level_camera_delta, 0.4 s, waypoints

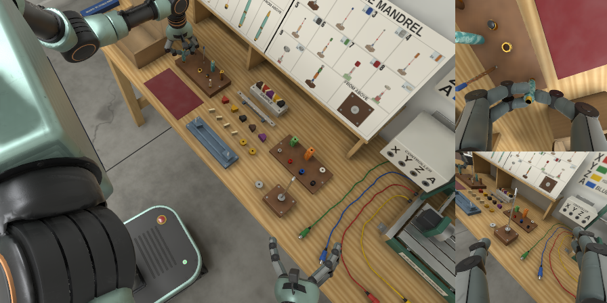R 209 732 115, 34 36 87, 90 -39 -19, 126, tips 0 -75 146, 12 74 147, -12 74 147. L -128 861 823, 3 100 5, -96 4 -29, 5, tips 0 12 129, 12 -10 130, -12 -9 130. Base. Camera 927, 4 90 44, 100 -4 0

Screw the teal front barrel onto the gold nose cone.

R500500501500500500500 L498498500500472500495t500498499i500503499m500502499 B500500500
